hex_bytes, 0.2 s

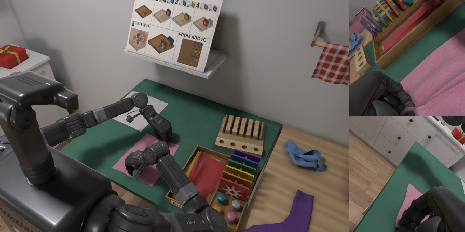R -191 941 687, -5 100 3, -85 -6 52, 0, tips 15 44 122, 21 56 125, 4 54 124, -12 52 122, -27 54 109. L -88 941 872, 4 100 -3, -86 5 51, 0, tips 15 -44 122, 21 -58 124, 4 -58 124, -12 -55 121, -28 -58 110. Base. Camera 956, -2 67 74, 100 3 0

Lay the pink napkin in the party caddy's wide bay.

8077FC7D6800800800FFF8008008007FD7F48038008008008008008008008008008067FC7CF800800800FFF8008008008008008008008008008008008007FF80C800800800800
